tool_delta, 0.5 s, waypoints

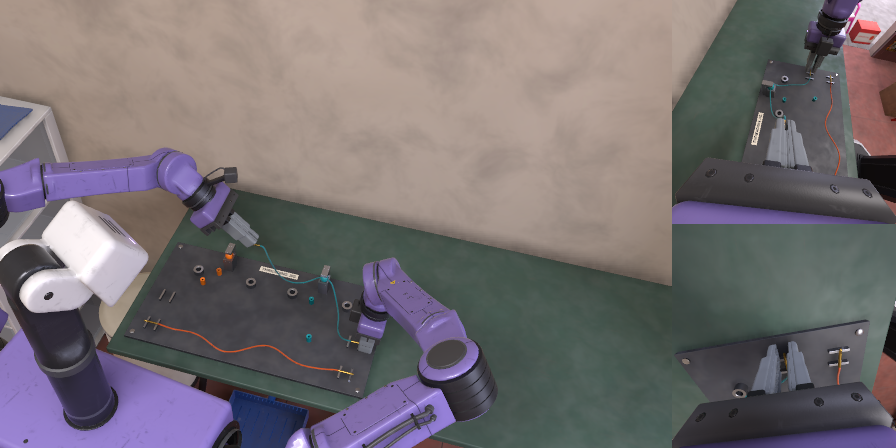R 111 1178 771, -8 100 2, -26 0 -97, 14. L -135 1032 919, 69 70 -18, -26 1 -97, 2. Base. Camera 1196, 3 73 68, 100 -4 0

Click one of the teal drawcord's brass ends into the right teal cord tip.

R488499467502497484503 L500500500500500500498 B500500500
